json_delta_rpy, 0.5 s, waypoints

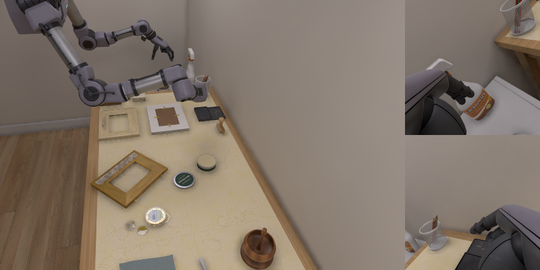R 570 -271 946, -13 76 -64, 98 17 0, 70, tips 15 -12 123, 26 103 125, 5 43 74, -11 40 66, -27 38 59. L 524 329 849, 2 3 -100, -97 25 -1, 96, tips 15 12 123, 26 -106 124, 5 -106 125, -11 -40 66, -27 -37 59. Base. Camera 302 -1339 1585, 23 75 -62, 97 -25 5

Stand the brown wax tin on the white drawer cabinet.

{"done": true}
